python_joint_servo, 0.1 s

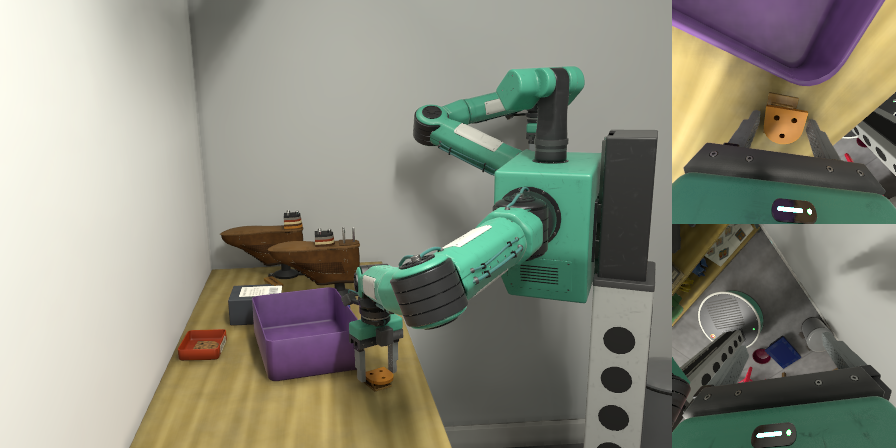R joints 111 6 58 126 56 100 40, 172 -551 1142, 0 0 -100, 0 -100 0, 110. L joints 88 83 -111 137 -107 75 -159, 350 359 807, 0 0 -100, -58 -81 0, 69. Torso joints 567. Base. Camera -156 1554 1469, 43 -87 -24, -90 -44 -4
right.servo_j([1.930, 0.101, 1.019, 2.195, 0.975, 1.742, 0.691])
right.gripper.move(0.110)
left.servo_j([1.539, 1.452, -1.937, 2.398, -1.873, 1.305, -2.778])
left.gripper.move(0.069)
torso.move(0.567)
base.move(0.000, 0.000, 0.000)

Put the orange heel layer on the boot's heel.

left.servo_j([1.534, 1.450, -1.939, 2.396, -1.878, 1.300, -2.777])
